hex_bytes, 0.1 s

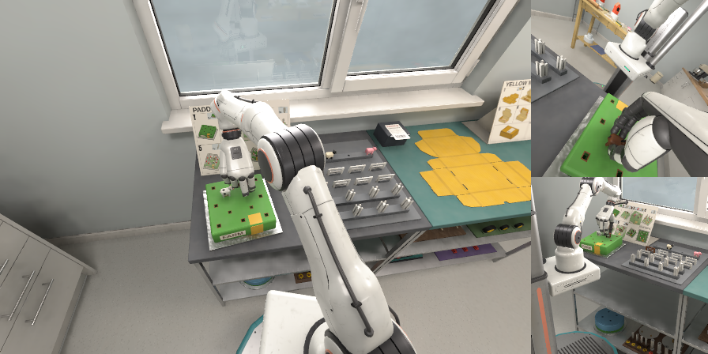R -70 669 529, 2 100 4, 21 3 -98, 19, tips 22 44 177, 34 83 179, 9 85 177, -14 61 80, -31 59 72. Base. Camera 782, 0 76 65, 100 0 0

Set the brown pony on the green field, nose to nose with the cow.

80080180C800800800F86800800800800800800800800800800800800800800800800800800
